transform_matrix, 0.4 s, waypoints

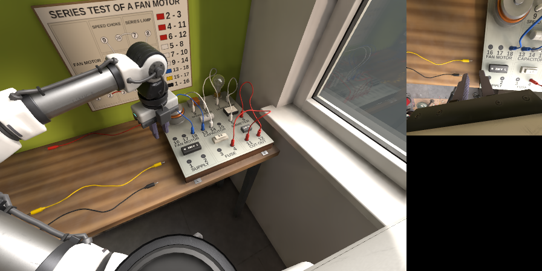R 647 -44 167, 9 3 -100, 36 -93 1, 24. Base. Camera 244 -28 567, 63 -24 -74, -35 -94 0
matrix: 0.930 0.356 0.095 0.647 0.355 -0.934 0.027 -0.044 0.098 0.008 -0.995 0.167; gripper: 0.024
base: 0.000 0.000 0.000

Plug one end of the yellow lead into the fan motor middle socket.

matrix: 0.646 0.753 -0.127 0.647 0.739 -0.658 -0.145 0.004 -0.193 0.000 -0.981 0.153
